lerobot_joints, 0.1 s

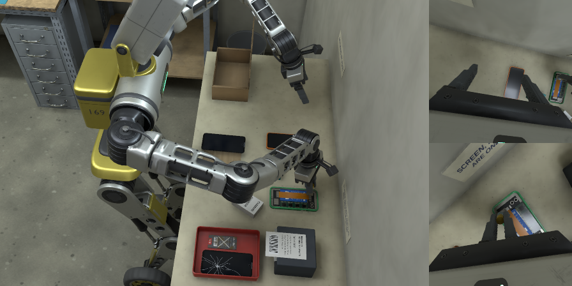R joints 82 15 -102 67 -106 71 -98, 568 -93 46, 22 -10 -97, -41 -91 0, 15. L joints 110 44 -116 104 -103 62 -116, 532 200 184, 43 0 -90, 1 -100 0, 95. Torso joints 422. Base. Camera 334 -896 1286, -6 61 -79, 100 10 0
{"right_j1.pos": 81.8, "right_j2.pos": 15.1, "right_j3.pos": -102.1, "right_j4.pos": 66.8, "right_j5.pos": -106.3, "right_j6.pos": 70.9, "right_j7.pos": -98.3, "right_grip.pos": 13, "left_j1.pos": 109.5, "left_j2.pos": 44.3, "left_j3.pos": -116.1, "left_j4.pos": 103.9, "left_j5.pos": -103.0, "left_j6.pos": 61.9, "left_j7.pos": -115.8, "left_grip.pos": 87, "t1.pos": 421.7, "forward.pos": 0.0, "left.pos": 0.0, "turn_left.pos": 0.0}

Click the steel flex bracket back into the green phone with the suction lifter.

{"right_j1.pos": 81.9, "right_j2.pos": 16.7, "right_j3.pos": -102.3, "right_j4.pos": 67.4, "right_j5.pos": -106.3, "right_j6.pos": 70.6, "right_j7.pos": -99.5, "right_grip.pos": 0, "left_j1.pos": 109.5, "left_j2.pos": 44.3, "left_j3.pos": -116.1, "left_j4.pos": 103.9, "left_j5.pos": -103.0, "left_j6.pos": 61.9, "left_j7.pos": -115.8, "left_grip.pos": 87, "t1.pos": 421.7, "forward.pos": 0.1, "left.pos": 0.0, "turn_left.pos": 0.0}
